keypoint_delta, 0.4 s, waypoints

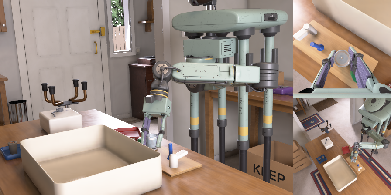R 0 378 1088, -19 87 -45, -92 0 40, 36. Base. Camera 426, -1 20 98, 100 5 0

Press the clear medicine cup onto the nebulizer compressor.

R499478501492500503507500497 B500500500
